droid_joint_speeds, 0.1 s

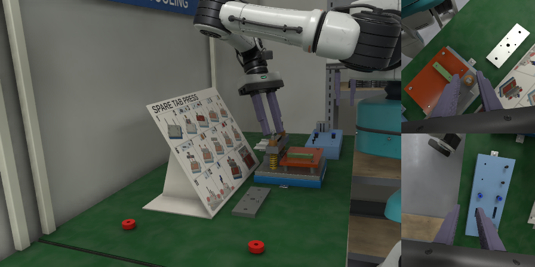R joints 101 71 -91 124 -81 96 -61, 360 -301 177, 0 0 -100, 91 42 0, 34. L joints 107 24 -110 95 123 -91 49, 363 113 151, -39 10 -92, 27 96 0, 34. Torso joints 333. Base. Camera -244 907 370, 74 -64 -22, -66 -75 -6

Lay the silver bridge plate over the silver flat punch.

[0.00, 0.01, 0.00, 0.01, 0.00, 0.00, 0.00, 0.73, 0.09, 0.02, 0.07, 0.02, 0.06, -0.09, 0.03, 0.44, 0.001, 0.000, 0.000, 0.00]
